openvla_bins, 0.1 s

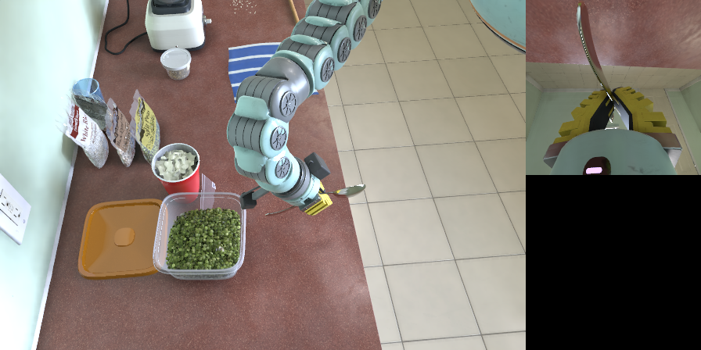R 97 38 760, 52 31 79, -35 -77 53, 0. Camera 802, -2 -56 -83

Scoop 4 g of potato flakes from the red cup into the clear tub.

124 126 128 125 118 127 0
